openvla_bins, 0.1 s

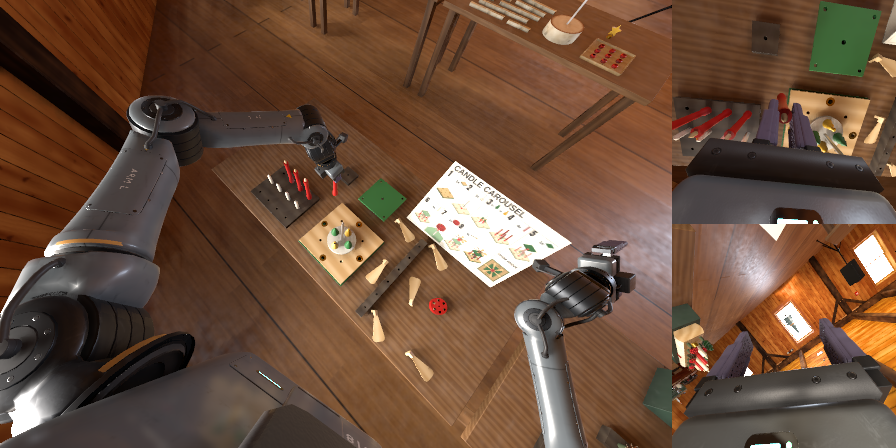R 651 97 521, 89 -19 41, -15 -98 -13, 94. L -4 -175 819, 20 19 96, 65 71 -27, 19. Base. Head 30 69. Camera 918, 0 -36 -93

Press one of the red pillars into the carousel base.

128 128 128 128 128 128 255 133 146 127 128 130 136 0 128 128 128 128 128
